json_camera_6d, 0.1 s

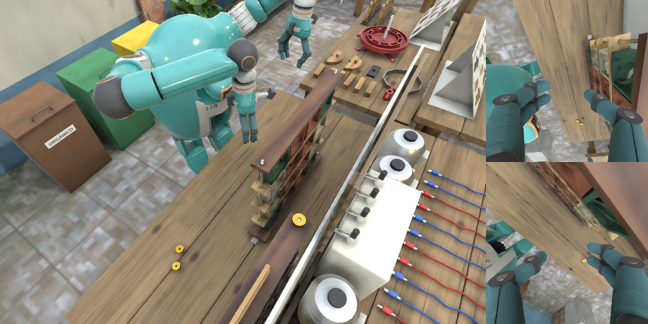R 8 -96 820, 4 62 78, 22 76 -61, 61, tips 0 -39 145, 12 39 147, -12 39 146. L 169 -354 967, -5 62 78, 62 63 -46, 50, tips 0 35 145, 12 -33 146, -12 -33 146. Base. Camera 1049, -3 -60 -80
{"right": {"position": [0.008, -0.096, 0.820], "rotation": [0.975, -0.194, 0.109, 0.220, 0.761, -0.610], "gripper": 0.061, "thumb": [0.000, -0.039, 0.145], "index": [0.012, 0.039, 0.147], "middle": [-0.012, 0.039, 0.146]}, "left": {"position": [0.169, -0.354, 0.967], "rotation": [0.781, -0.461, 0.422, 0.623, 0.633, -0.460], "gripper": 0.050, "thumb": [0.000, 0.035, 0.145], "index": [0.012, -0.033, 0.146], "middle": [-0.012, -0.033, 0.146]}, "base": [0.000, 0.000, 0.000]}

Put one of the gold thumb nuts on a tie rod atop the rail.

{"right": {"position": [-0.029, -0.047, 0.843], "rotation": [0.993, -0.113, 0.046, 0.117, 0.782, -0.612], "gripper": 0.061, "thumb": [0.000, -0.039, 0.145], "index": [0.012, 0.038, 0.147], "middle": [-0.012, 0.039, 0.146]}, "left": {"position": [0.170, -0.354, 0.968], "rotation": [0.780, -0.462, 0.421, 0.623, 0.633, -0.459], "gripper": 0.051, "thumb": [0.000, 0.035, 0.145], "index": [0.012, -0.032, 0.146], "middle": [-0.012, -0.034, 0.146]}, "base": [0.000, 0.000, 0.000]}
